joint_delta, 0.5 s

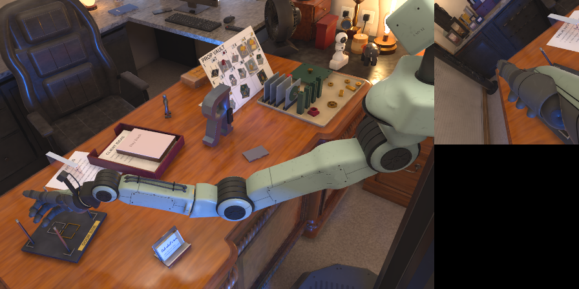R joints -15 60 50 0 -49 95, 979 276 218, 55 77 -33, 68 -64 -35, 0, tips 79 115 95, 30 97 126, 7 101 133, -17 94 127. Torso joints 477. Base. Camera 266 708 983, 24 -72 -65, -97 -25 -8

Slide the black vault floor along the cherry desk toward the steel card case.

R487503470447561556500i500500500m500500500r500500500 B500500500
